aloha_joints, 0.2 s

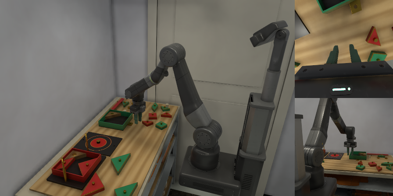R joints 14 37 91 0 52 1, 505 -174 97, 0 0 -100, -25 -97 0, 30. Torso joints 447. Base. Camera 19 1073 896, 29 -85 -43, -95 -32 0
[0.238, 0.644, 1.588, 0.005, 0.906, 0.015, 0.27, 0.447, 0.000, 0.000, 0.000]

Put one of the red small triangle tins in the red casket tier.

[0.360, 0.672, 1.560, 0.005, 0.906, 0.129, 0.27, 0.447, 0.000, 0.000, 0.000]
